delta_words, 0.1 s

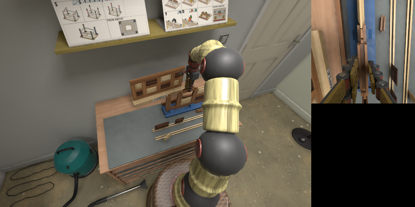R 246 700 682, 6 100 1, 32 -1 -95, 17. Camera 947, 0 79 61, 100 0 0

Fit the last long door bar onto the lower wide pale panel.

R left 1 down 3 near 1 close 8
